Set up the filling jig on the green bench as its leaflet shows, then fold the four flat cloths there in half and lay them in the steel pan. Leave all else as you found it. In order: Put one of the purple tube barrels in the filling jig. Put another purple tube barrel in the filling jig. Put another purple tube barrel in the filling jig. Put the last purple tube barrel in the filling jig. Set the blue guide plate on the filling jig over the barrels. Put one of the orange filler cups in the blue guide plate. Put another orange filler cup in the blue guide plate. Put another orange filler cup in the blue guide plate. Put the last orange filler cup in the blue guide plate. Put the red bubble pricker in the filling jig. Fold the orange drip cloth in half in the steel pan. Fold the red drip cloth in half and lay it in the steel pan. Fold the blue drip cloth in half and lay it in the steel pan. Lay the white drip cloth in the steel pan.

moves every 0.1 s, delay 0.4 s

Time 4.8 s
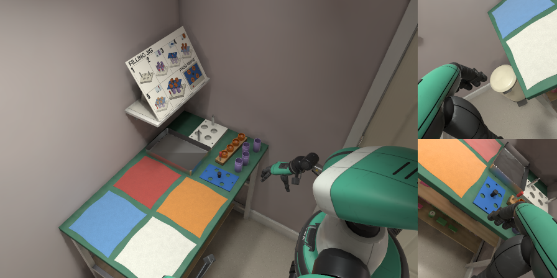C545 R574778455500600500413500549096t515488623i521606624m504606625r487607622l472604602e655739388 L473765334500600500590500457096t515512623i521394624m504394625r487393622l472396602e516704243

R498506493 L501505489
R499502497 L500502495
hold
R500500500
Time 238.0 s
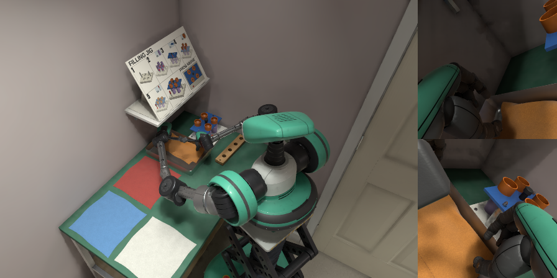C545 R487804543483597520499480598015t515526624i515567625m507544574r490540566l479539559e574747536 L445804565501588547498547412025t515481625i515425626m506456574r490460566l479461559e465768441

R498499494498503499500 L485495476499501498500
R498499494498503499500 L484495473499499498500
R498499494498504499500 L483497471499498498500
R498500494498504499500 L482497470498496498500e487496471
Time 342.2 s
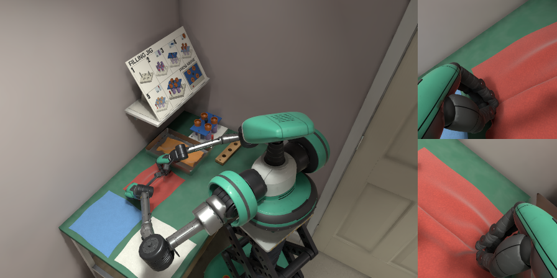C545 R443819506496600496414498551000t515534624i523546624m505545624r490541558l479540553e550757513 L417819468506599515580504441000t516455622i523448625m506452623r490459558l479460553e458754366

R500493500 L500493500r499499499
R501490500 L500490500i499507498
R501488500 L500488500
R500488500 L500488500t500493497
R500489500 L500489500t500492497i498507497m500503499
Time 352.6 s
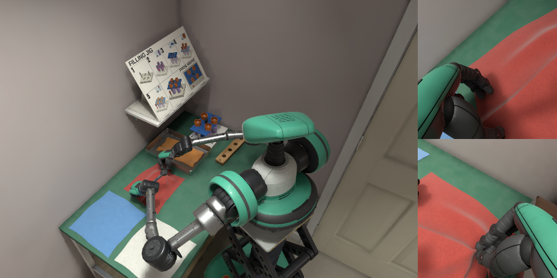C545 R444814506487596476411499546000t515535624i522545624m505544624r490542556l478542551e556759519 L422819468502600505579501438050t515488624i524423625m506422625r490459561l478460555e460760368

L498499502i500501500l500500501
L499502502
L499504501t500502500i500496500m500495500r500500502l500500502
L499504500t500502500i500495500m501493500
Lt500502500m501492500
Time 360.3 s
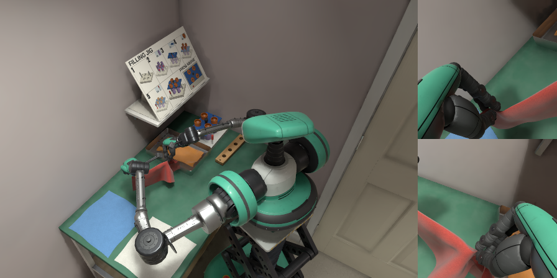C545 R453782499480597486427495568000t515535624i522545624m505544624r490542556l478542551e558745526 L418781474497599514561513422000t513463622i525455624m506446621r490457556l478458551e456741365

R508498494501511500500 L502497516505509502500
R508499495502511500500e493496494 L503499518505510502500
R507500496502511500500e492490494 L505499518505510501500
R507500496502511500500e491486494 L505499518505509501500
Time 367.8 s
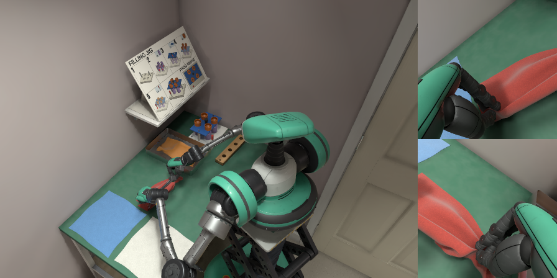C545 R458811492490599488411497546000t515535624i523546624m505544623r490542556l478542551e560750526 L435811456503599510579504438000t513462622i525455624m506446622r490457556l478458551e477768354

R503502499 L503503498
R502501500
hold
hold
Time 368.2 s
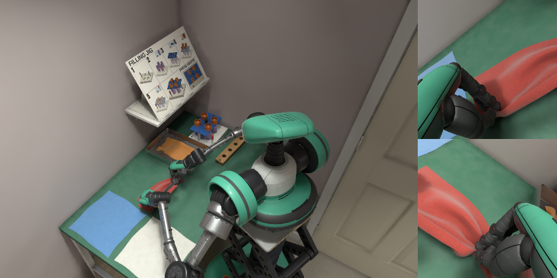C545 R461815491490599488411497546000t515535624i523546624m505544623r490542556l478542551e561752527 L437814454504599510578503438000t513462622i525454624m506446622r490457556l478458551e480769352

hold
Rt501510497i500498499m501501500r500500501l500499501 Lt504492497i497504498m500498500r500500501
Rt500498499i502511502m502514502r500499504 Lt503504501i500491502m500489503r500500503l500501501
R500498500t500487500i503525502m501523502r501498508l501497505 L500498500t503516502i500475502m500481503r500502508l500501505
R500497500t500483501i502526502m500525502r500499505l501498505 L500497500t503519502i500472501m500481502r500502508l501502507
R500496500t500485501i500521499m500516500 L500497500t501516501i500481499m500488501e497496499
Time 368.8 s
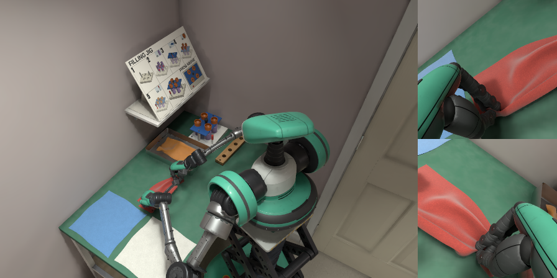C545 R461815491490599488411497546000t515535624i523546624m505544623r490542556l478542551e561752527 L438815454504599510579503438000t513462622i525454624m506446622r490457556l478458551e481770352

R500497500i499511498m500511499r500500502 L500497500i499489499r500501503l501501504
R500498499t500498500m500506500l500500502
R500498499m500504500r500500502 L500498500
Rr500500502
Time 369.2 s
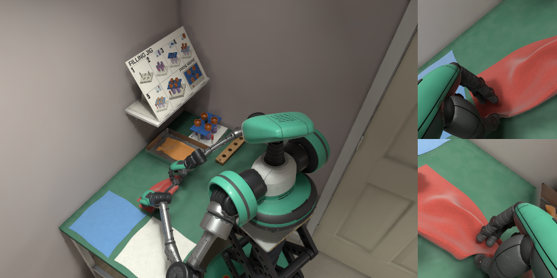C545 R461815491490599488411497546025t515525624i525565627m506565626r490541562l478539555e561752527 L438814454504599510579503438027t515474624i524436627m506429625r490459563l478460556e481770352

R500499500l501500502
hold
hold
R500497500 L500497500
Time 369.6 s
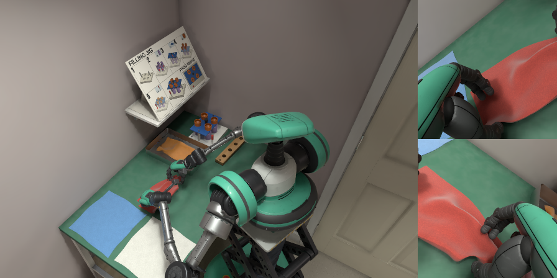C545 R461814491490599488411497546043t515518625i524576625m506575625r490541564l478539558e561752527 L438813454504599510578503438043t515482624i524425626m506425625r490460566l479461559e480769351

R500494500 L500494500
R500491500 L501492500
R500490500 L501490500
R501490500 L500489500
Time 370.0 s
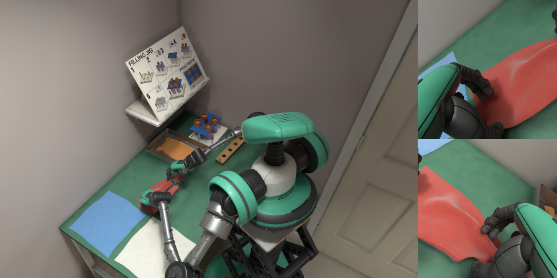C545 R461814491490599488411497546043t515518625i524576625m506576625r490541566l479539560e561752527 L438813454504599510578503438043t515483624i524425626m506425625r490460566l479461559e480769351

R501490500e500492501 L500490500
R500491500 L500492500
R500493500 L500493500
R500497500
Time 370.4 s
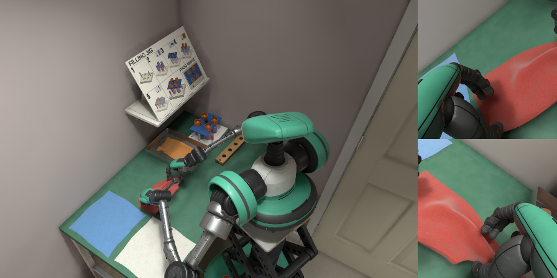C545 R461810491490599488411497546043t515518625i524576625m506576625r490541566l479539560e561750528 L438810454504599510579503438043t515483624i524425626m506425625r490460566l479461559e480768351

L500498500
hold
hold
R499500501 L497501502
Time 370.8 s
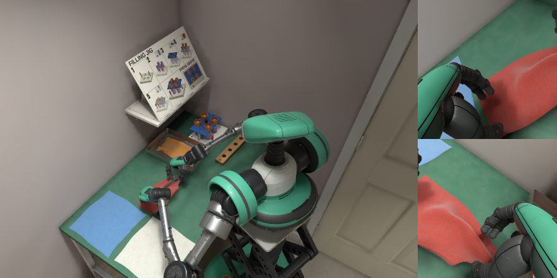C545 R461807491490599488411497546043t515518625i524576625m506576625r490541566l479539560e562748528 L438806454504599510578503438043t515483624i524425626m506425625r490460566l479461559e479767351

R497501503501499501500 L494502505501499501500
R494503505502498502500 L489502508501499502500
R492504508503497502500 L485503511501498502500
R490504509503497502500 L481504513502498503500
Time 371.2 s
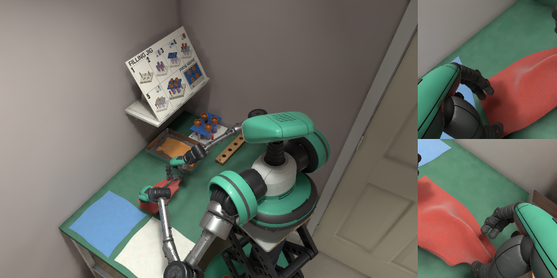C545 R461806491490599488411497546043t515518625i524576625m506576625r490541566l479539560e562748528 L438806454504599510578503438043t515483624i524425626m506425625r490460566l479461559e479767351

R489505510503497502500 L480505515503498503500
R489505510504497503500 L480505515502498503500
R490505511504497503500 L480504515502498503500e486498513
R490504511503497503500 L480504515503498503500e488500513
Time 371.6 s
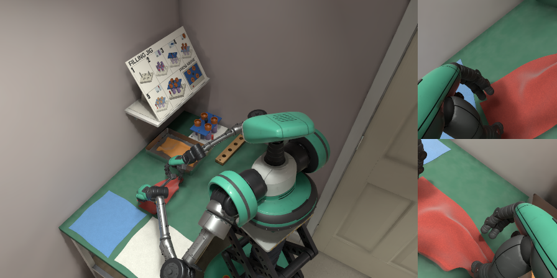C545 R459807493489599490410494543043t515518625i524576625m506576625r490541566l479539560e561748528 L433807457502599511580506440043t515483624i524425626m506424625r490460566l479461560e475767354

R489505511503497503500 L480505515503497503500
R490506510504497502500e495499496 L481505515502498503500
R491507508503497502500 L484507514502498503500
R495511505502498502500 L489512509
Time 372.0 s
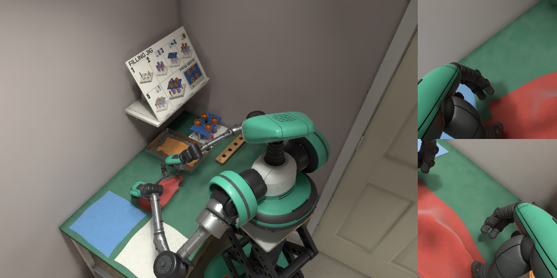C545 R454810498486599495408489538043t515518625i524576625m506576625r490541566l479539560e560749526 L424809463497599514581511442043t515483624i524425626m506424625r490460566l479461560e469766360

R499516502 L495517504
R500514500 L498514502
R500509500 L499509501
R501505500 L500504500
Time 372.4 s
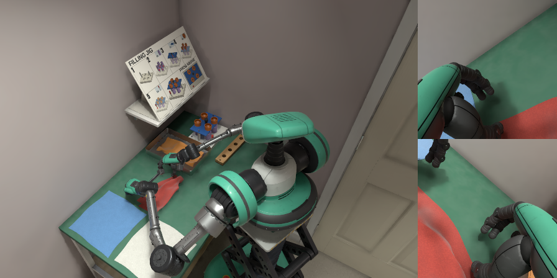C545 R449812502483598498407484533043t515518625i524576625m506576625r490541566l479539560e558750525 L415812470492598517582516445043t515483624i524425626m506424625r490460566l479461560e466769366

Lt500499501
Lt499499501
hold
R499503501t500498500
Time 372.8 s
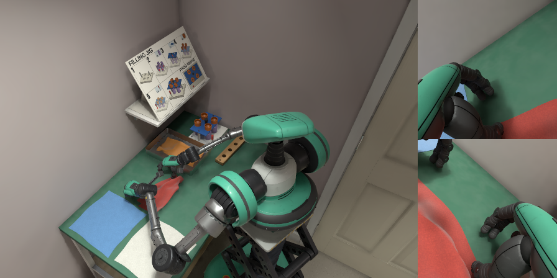C545 R449818503482598499407483533043t515518625i524576625m506576625r490541566l479539560e558753523 L413817471492598518582517446044t515483624i524425626m506424625r490460566l479461560e467773369

R497503502 L498504500
R495503503t499498500 L497504501
R493503505t499499500 L496504502
R490503507 L495504503
R487504509t499504500 L493504504
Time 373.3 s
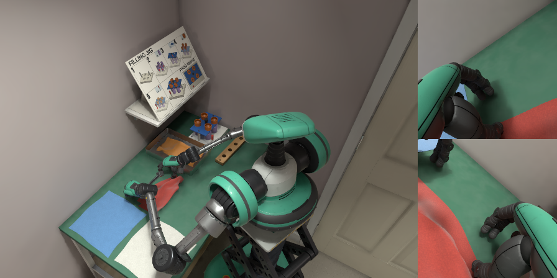C545 R449818503482598499407483533042t515519624i524576625m506576625r490541566l479539560e558753523 L413817471492598518582517446042t515482625i524425626m506424625r490460566l479461560e467773369

R486504510t498507500 L492505504t500495499
R486504511t498510499e494506491 L492505504t500492499
R486504511t498512499e494509490 L492505505501500501500t499490499
R486504510t498512499e493508489 L492505505t499489499
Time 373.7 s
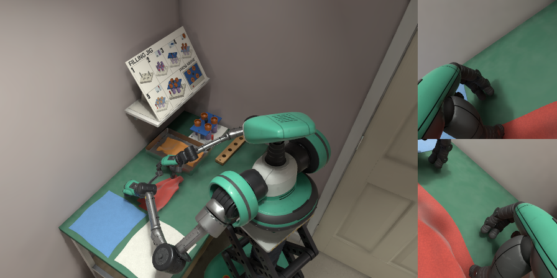C545 R446818504482598499407484532050t516511624i524576625m506576625r490541566l479539560e556753522 L412817471492598518582516446046t515486625i524425626m506424625r490460566l479461560e467773370

R486504509t499510499e493506489 L492505504t500488499
R486503509e492505488 L492505504t500488499
R488503509t499508499e493505488 L492504504t500488499
R490503507t499506500 L494504503
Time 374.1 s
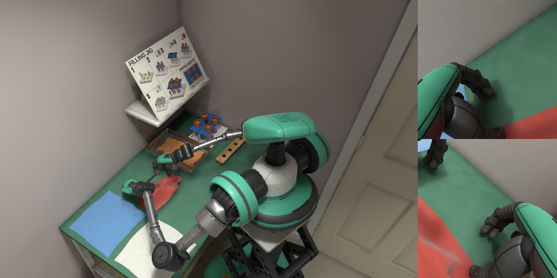C545 R441818507483598498407484533047t515514624i524576625m506576625r490541566l479539560e553754518 L410817473492598518582517446048t515488625i524425626m506424625r490460566l479461560e466774372

R494503505t499504500 L496503502
Rt499503500
R498503503 Lt500497500
Lt500499500
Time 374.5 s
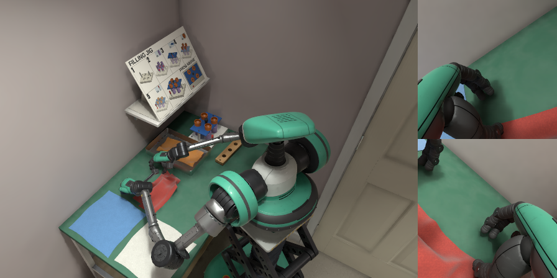C545 R436818510482598499407484533040t515521624i524576625m506576625r490541566l479539560e550756513 L407817475492598518582517446042t515481624i524425626m506424625r490460566l479461560e465775374

Rt499503500 Lt500499500
Rt499502500i500498500m500497500 Li500502500m500502500
R499501502t500501500i500496500m500495500 L499501501
R499499501t500501500i500496500m500496500 L500498500t500499500
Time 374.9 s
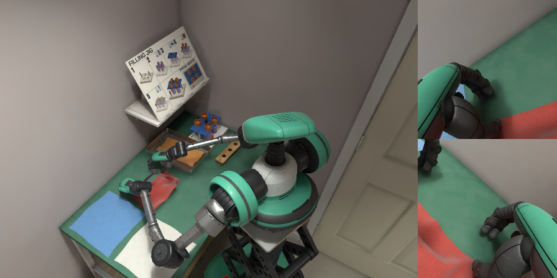C545 R435818511482598499407484532041t515520624i524576625m506576625r490541566l479539560e548756511 L406818475491598518582517446037t515477624i524425626m506424625r490460566l479461560e465775375

R500495501t500505499i499499500m500499499 L501494500t500500501
R503490499t500502500i500499500m500499500 L502491499500500499500t500502500
R506489497500502499500t500503500i500499500m500498500 L506490497499501499500t500503500
R508491495499503497500t500506499i500496500m500496500r500500498l500500498 L508491496498502498500t500503500
R510494493498503496500t500501500i499500500m500499500r500499500l500499500 L510495494497502497500
